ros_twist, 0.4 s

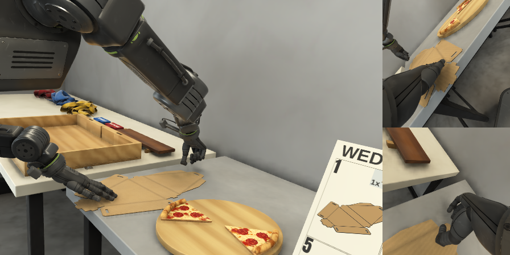R 625 -8 821, -14 0 -99, 98 13 -14, 19, tips 13 17 90, 14 62 91, 5 37 63, -8 34 56, -18 33 50. L 232 34 781, 3 -3 -100, -85 52 -4, 28, tips 46 -87 63, 22 -123 78, 5 -133 78, -14 -124 78, -34 -104 71. Base. Camera -242 -665 1190, 78 59 -21, 61 -79 7

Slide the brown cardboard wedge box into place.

right_twist: {linear: {x: 0.001, y: 0.000, z: -0.003}, angular: {x: 0.00, y: 0.00, z: 0.00}}
right_gripper: {position: 0.020}
right_thumb: {thumb_x: 0.000, thumb_y: 0.000, thumb_z: 0.000}
right_index: {index_x: 0.000, index_y: 0.000, index_z: 0.000}
right_middle: {middle_x: 0.000, middle_y: 0.000, middle_z: 0.000}
right_ring: {ring_x: 0.000, ring_y: 0.000, ring_z: 0.000}
right_little: {little_x: 0.000, little_y: 0.000, little_z: 0.000}
left_twist: {linear: {x: 0.000, y: 0.000, z: 0.000}, angular: {x: 0.00, y: 0.00, z: 0.00}}
left_gripper: {position: 0.013}
left_thumb: {thumb_x: 0.000, thumb_y: 0.000, thumb_z: 0.000}
left_index: {index_x: 0.002, index_y: 0.004, index_z: 0.004}
left_middle: {middle_x: -0.002, middle_y: 0.010, middle_z: 0.010}
left_ring: {ring_x: -0.001, ring_y: 0.005, ring_z: 0.011}
left_little: {little_x: 0.000, little_y: 0.000, little_z: 0.000}
cmd_vel: {linear: {x: 0.000, y: 0.000}, angular: {z: 0.000}}
